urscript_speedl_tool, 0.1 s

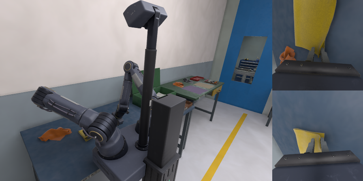R -152 697 1052, -34 90 27, 65 44 -63, 20. L -321 698 894, -30 90 32, 67 44 -60, 20. Base. Camera 1523, 2 33 94, 100 -6 0

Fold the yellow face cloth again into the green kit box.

speedl(in_tool([-0.005, 0.041, -0.020, -0.19, 0.00, 0.02]), a=5) # right
rq_move(208) # right
speedl(in_tool([0.000, 0.050, -0.020, -0.25, -0.01, 0.00]), a=5) # left
rq_move(208) # left
set_base([0.000, 0.000, 0.00])
